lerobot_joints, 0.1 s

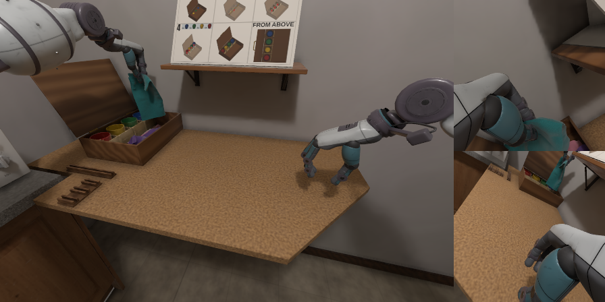R joints 110 60 -65 113 96 -69 -11, 681 -183 1007, 0 0 -100, 46 89 0, 40, tips 21 28 153, 30 88 155, 6 88 154. L joints 140 52 -92 59 90 -53 4, 989 506 1195, 27 -2 -96, -96 8 -27, 0, tips 20 -44 155, 30 -62 155, 6 -60 154. Torso joints 353. Base. Head 10 32. Camera 248 15 1325, 84 14 -52, 17 -99 0
{"right_j1.pos": 110.3, "right_j2.pos": 59.6, "right_j3.pos": -65.3, "right_j4.pos": 112.7, "right_j5.pos": 96.4, "right_j6.pos": -68.8, "right_j7.pos": -11.3, "right_grip.pos": 33, "right_thumb_x.pos": 21.1, "right_thumb_y.pos": 27.8, "right_thumb_z.pos": 152.9, "right_index_x.pos": 30.0, "right_index_y.pos": 87.9, "right_index_z.pos": 154.5, "right_middle_x.pos": 5.7, "right_middle_y.pos": 88.2, "right_middle_z.pos": 154.4, "left_j1.pos": 140.2, "left_j2.pos": 51.7, "left_j3.pos": -91.6, "left_j4.pos": 59.4, "left_j5.pos": 90.1, "left_j6.pos": -53.4, "left_j7.pos": 3.6, "left_grip.pos": 0, "left_thumb_x.pos": 20.3, "left_thumb_y.pos": -44.0, "left_thumb_z.pos": 154.7, "left_index_x.pos": 29.9, "left_index_y.pos": -62.3, "left_index_z.pos": 154.8, "left_middle_x.pos": 6.4, "left_middle_y.pos": -60.4, "left_middle_z.pos": 154.3, "t1.pos": 352.8, "forward.pos": 0.0, "left.pos": 0.0, "turn_left.pos": 0.0, "pan.pos": 9.7, "tilt.pos": 31.5}

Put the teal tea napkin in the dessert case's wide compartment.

{"right_j1.pos": 110.3, "right_j2.pos": 59.6, "right_j3.pos": -65.3, "right_j4.pos": 112.7, "right_j5.pos": 96.4, "right_j6.pos": -68.8, "right_j7.pos": -11.3, "right_grip.pos": 33, "right_thumb_x.pos": 21.2, "right_thumb_y.pos": 28.2, "right_thumb_z.pos": 152.9, "right_index_x.pos": 30.0, "right_index_y.pos": 87.9, "right_index_z.pos": 154.5, "right_middle_x.pos": 5.7, "right_middle_y.pos": 88.2, "right_middle_z.pos": 154.4, "left_j1.pos": 137.6, "left_j2.pos": 51.0, "left_j3.pos": -89.0, "left_j4.pos": 56.4, "left_j5.pos": 94.4, "left_j6.pos": -51.5, "left_j7.pos": -4.1, "left_grip.pos": 0, "left_thumb_x.pos": 22.8, "left_thumb_y.pos": -64.7, "left_thumb_z.pos": 148.3, "left_index_x.pos": 29.1, "left_index_y.pos": -51.6, "left_index_z.pos": 150.9, "left_middle_x.pos": 6.7, "left_middle_y.pos": -55.8, "left_middle_z.pos": 151.8, "t1.pos": 352.7, "forward.pos": 0.0, "left.pos": 0.0, "turn_left.pos": 0.0, "pan.pos": 9.6, "tilt.pos": 31.5}
